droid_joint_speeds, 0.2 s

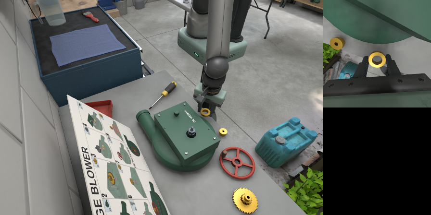R joints -54 42 4 111 -6 28 33, 301 403 44, 0 0 -100, 49 -87 0, 41. Torso joints 584. Camera 704 757 629, -32 -59 -74, -87 50 -2

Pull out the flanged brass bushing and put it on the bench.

[-0.03, 0.21, -0.03, -0.03, -0.02, -0.18, 0.02, 0.72, 0.000]
